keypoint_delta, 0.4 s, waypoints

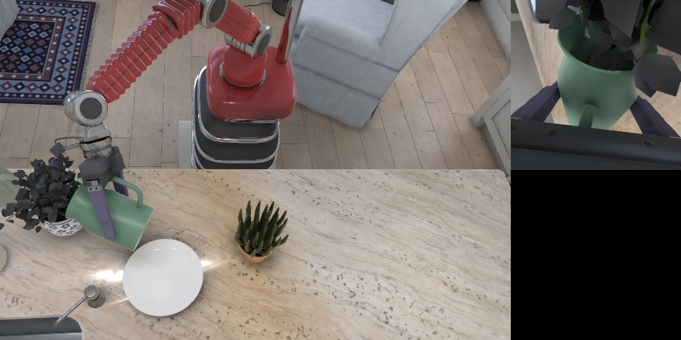R -195 969 429, 26 73 -63, 11 62 77, 109. Camera 2032, 11 85 52, 99 -13 0

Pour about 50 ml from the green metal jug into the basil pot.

R489494504511494505521485485
